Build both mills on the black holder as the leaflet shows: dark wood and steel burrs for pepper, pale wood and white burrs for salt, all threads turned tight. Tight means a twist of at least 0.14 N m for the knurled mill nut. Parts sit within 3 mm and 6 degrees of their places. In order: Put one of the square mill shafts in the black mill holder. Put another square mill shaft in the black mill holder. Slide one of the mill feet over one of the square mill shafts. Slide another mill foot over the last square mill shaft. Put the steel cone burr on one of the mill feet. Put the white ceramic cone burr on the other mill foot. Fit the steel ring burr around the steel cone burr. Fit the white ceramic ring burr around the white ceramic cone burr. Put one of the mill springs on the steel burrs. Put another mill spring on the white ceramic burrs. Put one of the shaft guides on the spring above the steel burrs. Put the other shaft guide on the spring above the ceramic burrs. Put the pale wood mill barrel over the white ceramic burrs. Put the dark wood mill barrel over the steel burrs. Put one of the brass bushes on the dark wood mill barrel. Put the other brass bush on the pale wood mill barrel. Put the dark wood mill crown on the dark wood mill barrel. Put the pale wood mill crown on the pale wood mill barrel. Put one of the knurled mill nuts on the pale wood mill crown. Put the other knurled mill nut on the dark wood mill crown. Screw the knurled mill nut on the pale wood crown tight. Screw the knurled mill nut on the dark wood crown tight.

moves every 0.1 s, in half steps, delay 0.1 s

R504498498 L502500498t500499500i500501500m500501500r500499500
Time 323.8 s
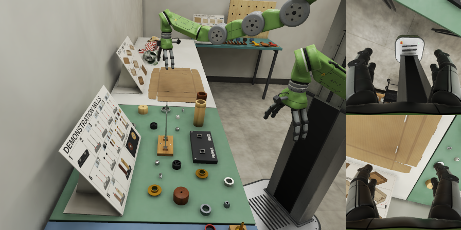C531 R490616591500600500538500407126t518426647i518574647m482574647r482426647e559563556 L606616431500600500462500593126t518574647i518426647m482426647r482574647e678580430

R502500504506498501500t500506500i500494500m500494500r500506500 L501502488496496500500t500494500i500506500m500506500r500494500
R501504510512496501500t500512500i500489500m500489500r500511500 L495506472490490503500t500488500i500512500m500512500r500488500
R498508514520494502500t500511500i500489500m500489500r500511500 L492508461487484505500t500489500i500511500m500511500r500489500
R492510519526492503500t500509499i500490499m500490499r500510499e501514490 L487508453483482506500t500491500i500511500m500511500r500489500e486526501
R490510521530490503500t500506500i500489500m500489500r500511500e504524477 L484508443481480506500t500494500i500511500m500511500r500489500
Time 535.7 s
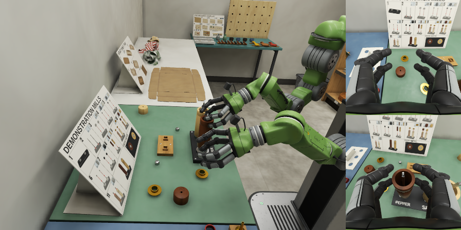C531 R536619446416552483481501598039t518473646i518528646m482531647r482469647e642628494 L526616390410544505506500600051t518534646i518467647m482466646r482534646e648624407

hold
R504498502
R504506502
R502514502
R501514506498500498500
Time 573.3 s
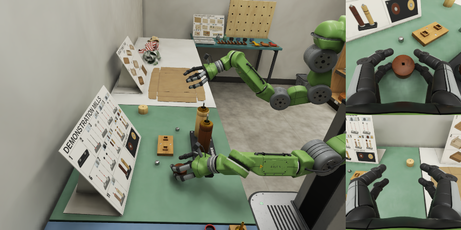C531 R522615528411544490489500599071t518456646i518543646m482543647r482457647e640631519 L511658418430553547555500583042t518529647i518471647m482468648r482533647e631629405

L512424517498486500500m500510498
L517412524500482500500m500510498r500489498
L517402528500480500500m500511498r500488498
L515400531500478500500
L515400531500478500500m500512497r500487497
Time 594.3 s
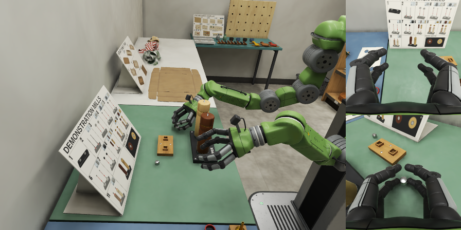C531 R510658490435553445435500576006t518489645i518511645m482516647r482484647e627634517 L526615390410544505506500600071t518544647i518457647m482457647r482543647e647625406

R504388498500518500500
R502384498500520500500
R502386498500520500500
R504386498500520500500
R509386493500522500500
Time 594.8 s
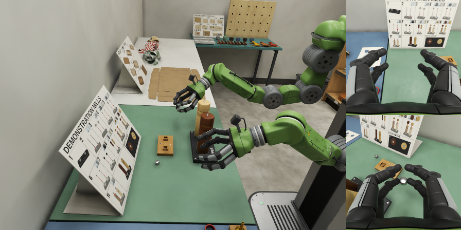C531 R510630490427553456449500586006t518489645i518511645m482515647r482484646e627627514 L526615390410544505506500600071t518544647i518457647m482457647r482543647e647625406

R520390482500524500500
R542412463500526500500
R565436447500526500500
R578468435500524500500
R578490435500520500500
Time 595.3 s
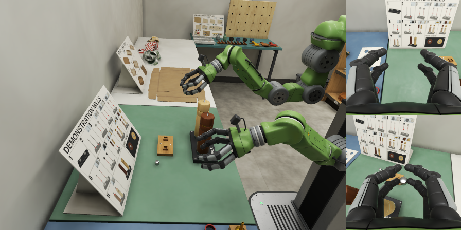C531 R518606484420553473469500595006t518489645i518511645m482515647r482484646e629619508 L526615390410544505506500600071t518544647i518457647m482457647r482543647e647625406

R563504447502514500500
R542506463502510500500
R522504482
hold
hold
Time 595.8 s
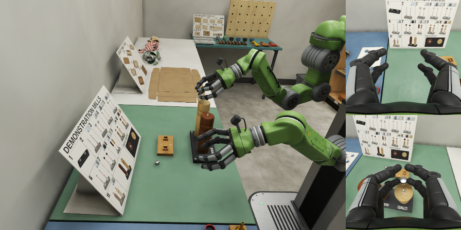C531 R531605472416553484481499598006t518489645i518511645m482515647r482484646e639622502 L526615390410544505506500600071t518544647i518457647m482457647r482543647e647625406

hold
hold
hold
R510502503498500500500
R519504504
R523504506498500498500
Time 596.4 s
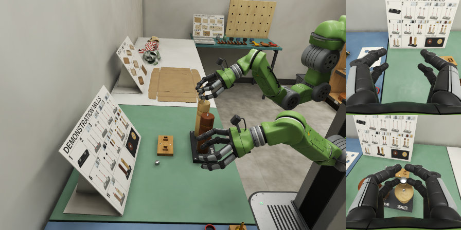C531 R532605472417553484481500598006t518489645i518511645m482515647r482484646e639622502 L526615390410544505506500600071t518544647i518457647m482457647r482543647e647625406

R521504506
R515506504
R506508501
R502508500
R502510502
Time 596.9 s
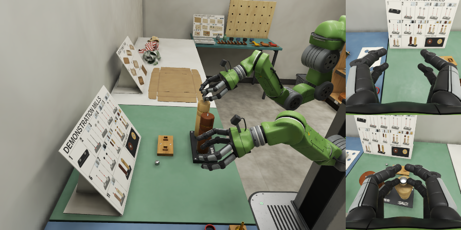C531 R536607473417553483481501598006t518489645i518511645m482515647r482484646e643624503 L526615390410544505506500600071t518544647i518457647m482457647r482543647e647625406

R502508502
R502506502
Re487524493
R502502500
Rt500497501i500503501m500499499r500501499e492514497
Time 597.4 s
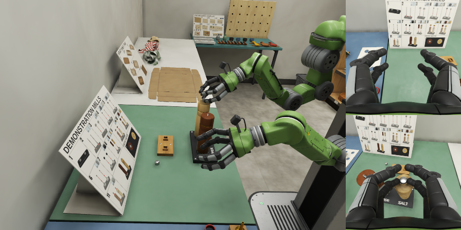C531 R536609473417553483481501598006t518489645i518511645m482515647r482484646e643626504 L526615390410544505506500600071t518544647i518457647m482457647r482543647e647625406

R502500502t500490502i500510502m500505500r500496500
Rt500487501i500514501m500509500r500492500
Rt500489500m500509500r500492500
Rt500495500m500506500
hold
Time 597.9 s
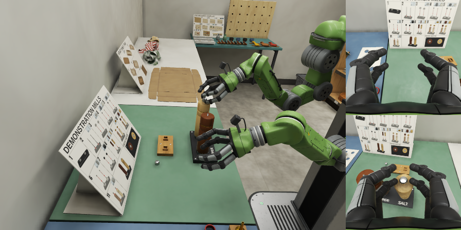C531 R536609473417553483481501598030t518477646i518522646m482523646r482477646e642627503 L526615390410544505506500600071t518544647i518457647m482457647r482543647e647625406

hold
hold
hold
R517488504 L491510513500506498500t500494500i500506500m500506500r500494500
R533478509 L478522524498514498500t500489500i500511500m500511500r500489500
R546470517 L466538538498522498500t500488500i500512500m500512500r500488500
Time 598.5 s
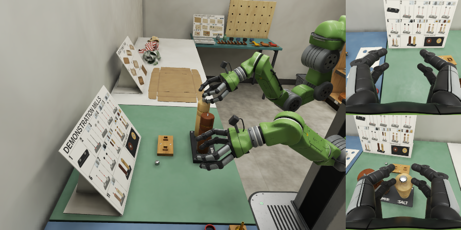C531 R538608474417553483481501598034t518475647i518525646m482525646r482475646e643627503 L525617392411545508509500600065t518540647i518460647m482460647r482540647e647625406

R546468531500500502500 L455550551498528496500t500488500i500512500m500512500r500488500
R518484556498502504500 L448560558498532496500t500497499i500504499m500504499r500496499
R484508580498504504500 L444562560498534496500t500493499i500511498m500511498r500489498
R463522590500504504500 L442564560500534496500t500497500i500504500m500503500r500496500
R460522593500504504500 L442562562500534496500t500496499i500505499m500505499r500495499
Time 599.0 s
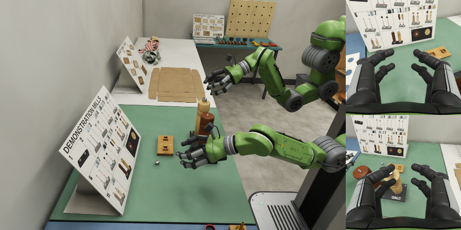C531 R541605487415551484482501598034t518475647i518525646m482525646r482475646e648627508 L512632406418548530535501594036t518526646i518475646m482475646r482525645e636625405

R462522593501506506500 L444562560498534496500t500500501i500499501m500499501r500501501
R464522592501506506500 L446560560498536496500
R461522591501504506500 L448558558498534496500
R461522589499504506500 L451554553498530496500
R463522584499506506500 L462542542498524496500
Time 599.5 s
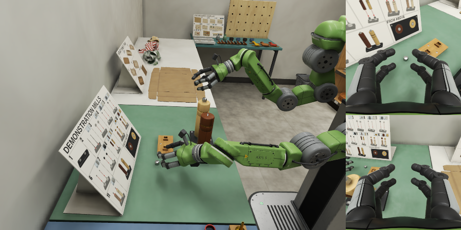C531 R530611511413547487485500599034t518475647i518525646m482525646r482475646e645630514 L497648422432552553562500579035t518525647i518475647m482475647r482525646e617621403

R468520578501506506500 L477526529500516498500
R476514561 L491510513
R486508542500502504500 L500502504500502500500
R496502521
hold
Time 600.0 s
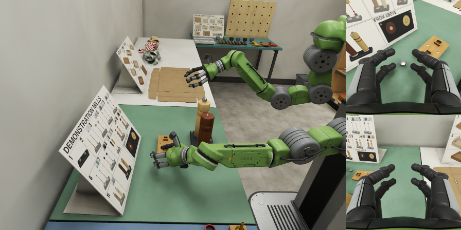C531 R522616527411544489488500599034t518475647i518525646m482525646r482475646e641631519 L492653427439553559569500572035t518525647i518475647m482475647r482525646e607616403

hold
hold
hold
R502498500 L495510507
L489520513
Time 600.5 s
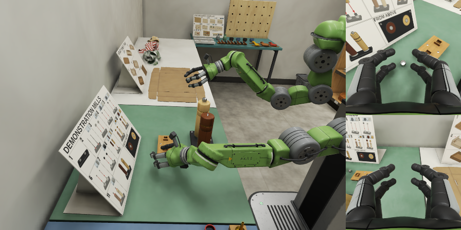C531 R522616527411544489488500599034t518475647i518525646m482525646r482475646e641631519 L492654427439553559569500572035t518525647i518475647m482475647r482525646e607616403

L488526515
L489528513t500496500i500503500m500503500r500498500
L491528511t500491500i500508500m500508500r500492500
L493522509t500488500i500512500m500512500r500488500
L497510506t500494500i500510500m500507500
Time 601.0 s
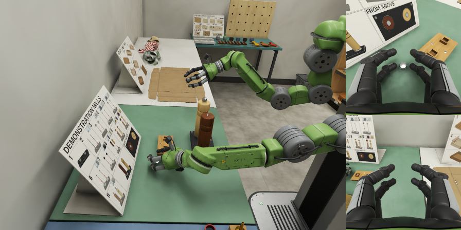C531 R522616527411544490488500599034t518475647i518525646m482525646r482475646e641631519 L488661431439553559569499572024t518519647i518480647m482480647r482521647e603615404

L502502502t500495500i500505500m500506500r500495500
L504500500t500497499i500502499m500504499r500497499
Lt500496498i500503498m500506497r500495497
hold
Lt500499499m500505498r500495498
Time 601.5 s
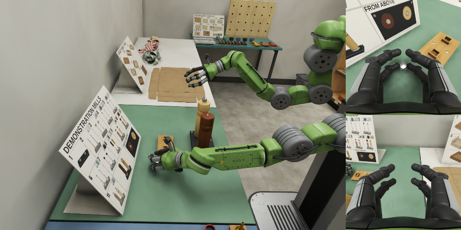C531 R522616527411544489488500599034t518475647i518525646m482525646r482475646e641631519 L488662431439553559569500572007t518511646i518488645m482484647r482516646e602615404

Lr500496499
L504494500
L504480502
L508460503500496500500
Re490510503 L519436508498490500500
L532418513500484500500
